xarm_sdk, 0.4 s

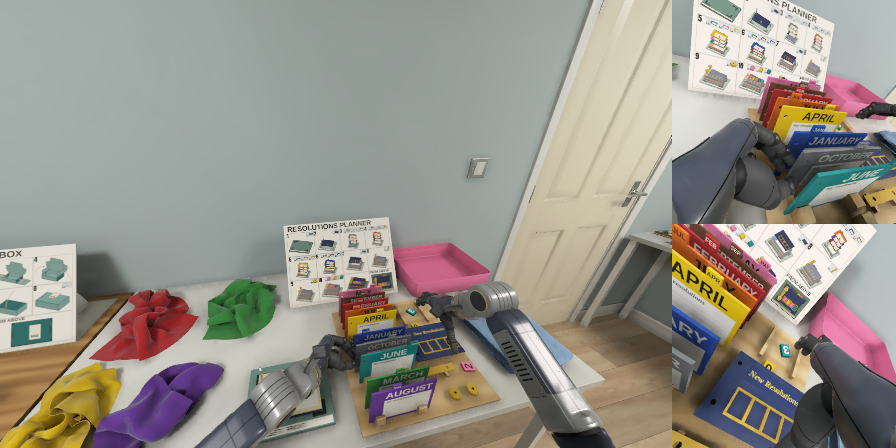R 523 -397 75, 0 0 -100, 100 0 0, 96, tips 15 -36 106, 21 130 107, 4 130 108, -12 131 105, -30 123 86. L 489 -144 69, 0 -83 -56, -100 0 0, 11, tips 15 -34 124, 24 -60 125, 7 -60 125, -10 -40 66, -22 -39 59. Base. Head -12 24. Camera 124 -21 615, 89 -19 -41, -21 -98 0
right.set_servo_cartesian([522.5, -397.0, 75.2, -179.9, -0.2, 89.9])
right.set_gripper_position(850)
right.move_thumb(15.1, -36.3, 106.4)
right.move_index(20.9, 129.7, 106.8)
right.move_middle(3.7, 130.0, 108.3)
right.move_ring(-12.2, 130.8, 104.9)
right.move_little(-29.9, 122.8, 86.1)
left.set_servo_cartesian([489.1, -143.9, 68.7, -179.8, -56.0, -89.9])
left.set_gripper_position(97)
left.move_thumb(14.9, -33.7, 124.2)
left.move_index(23.8, -59.7, 125.5)
left.move_middle(6.6, -59.6, 124.9)
left.move_ring(-10.1, -40.2, 66.0)
left.move_little(-21.5, -39.0, 59.5)
base.move(0.0, 0.0, 0.0)
head.move(-12.0, 24.0)

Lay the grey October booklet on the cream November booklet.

right.move_thumb(14.9, -36.7, 106.3)
right.move_index(20.9, 129.7, 106.7)
right.move_middle(3.7, 130.2, 108.2)
right.move_ring(-12.1, 130.9, 104.8)
right.move_little(-30.5, 125.0, 82.8)
left.set_servo_cartesian([489.0, -150.8, 64.0, -179.6, -56.0, -90.0])
left.set_gripper_position(33)
left.move_thumb(14.9, -37.7, 124.2)
left.move_index(23.6, -54.9, 125.1)
left.move_middle(6.6, -55.6, 124.9)
left.move_ring(-10.1, -40.3, 65.9)
left.move_little(-21.3, -39.0, 59.6)
